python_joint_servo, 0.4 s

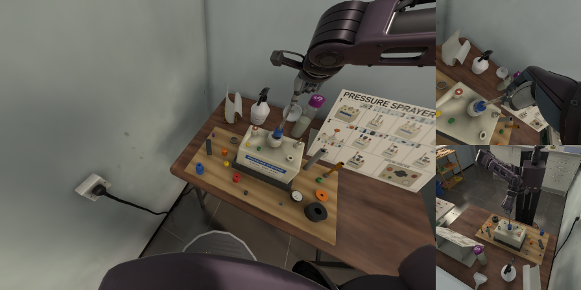R joints 138 40 -127 116 83 -73 92, 497 -160 347, 0 -1 -100, 93 -36 1, 0, tips 13 29 104, 13 48 105, 5 37 54, -8 35 48, -18 34 44. Torso joints 643. Base. Camera 124 7 606, 59 8 -80, 12 -99 0
arm.servo_j([2.407, 0.693, -2.210, 2.022, 1.443, -1.274, 1.607])
arm.gripper.move(0.000)
arm.move_thumb(0.013, 0.029, 0.104)
arm.move_index(0.013, 0.048, 0.105)
arm.move_middle(0.005, 0.037, 0.054)
arm.move_ring(-0.008, 0.035, 0.048)
arm.move_little(-0.018, 0.034, 0.044)
torso.move(0.643)
base.move(0.000, 0.000, 0.000)

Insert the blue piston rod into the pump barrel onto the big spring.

arm.servo_j([2.388, 0.692, -2.217, 2.031, 1.418, -1.268, 1.628])
arm.move_thumb(0.013, 0.037, 0.102)
arm.move_index(0.014, 0.041, 0.103)
arm.move_ring(-0.008, 0.034, 0.049)
arm.move_little(-0.018, 0.034, 0.045)
